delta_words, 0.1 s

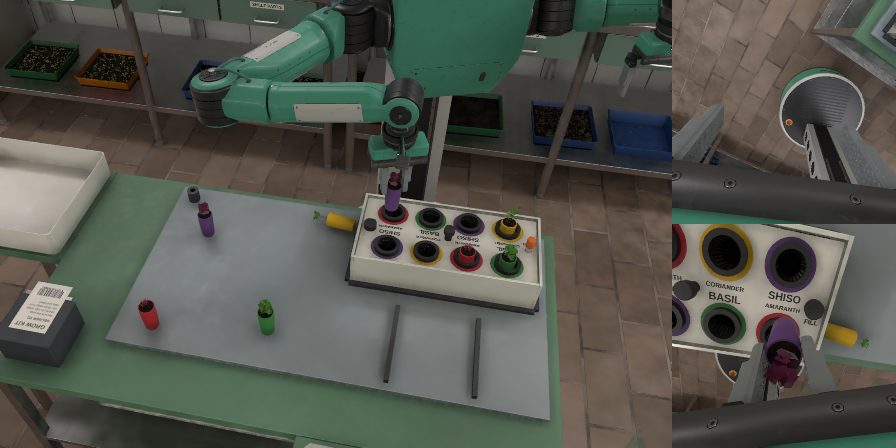R 128 902 962, -1 100 0, -99 -1 -16, 32. L 665 772 1131, 0 100 0, -99 0 -17, 110. Base. Camera 1110, 1 73 69, 100 -1 0

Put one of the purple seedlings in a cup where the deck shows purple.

R right 51 away 1 tipaway 0 close 3 L right 0 tipaway 0 B500500500
